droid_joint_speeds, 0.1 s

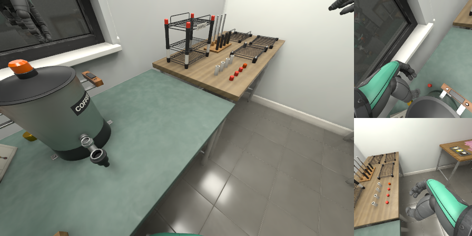R joints 151 66 -104 93 -104 83 -76, 623 -377 1135, 54 35 -77, 43 -90 -11, 35, tips 15 22 125, 24 71 126, 7 72 125, -10 40 66, -21 39 60. L joints 141 50 -107 59 89 -90 37, 634 424 1066, -16 -13 -98, -84 -50 20, 32, tips 15 -23 124, 24 -71 125, 6 -70 125, -10 -40 66, -21 -39 59. Torso joints 135. Base. Head 2 30. Camera 209 3 1169, 69 3 -72, 3 -100 -1

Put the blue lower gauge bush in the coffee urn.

[0.00, 0.00, 0.00, 0.00, 0.00, 0.00, 0.00, 0.64, 0.000, 0.000, 0.000, 0.000, 0.000, 0.000, 0.000, 0.000, 0.000, 0.000, 0.000, 0.000, 0.000, 0.000, 0.000, -0.12, 0.33, 0.06, 0.02, 0.18, 0.31, -0.88, 0.66, 0.000, 0.000, 0.000, 0.000, 0.000, 0.000, 0.000, 0.000, 0.000, 0.000, 0.000, 0.000, 0.000, 0.000, 0.000, -0.001, 0.000, 0.000, 0.00, 0.00, 0.00]
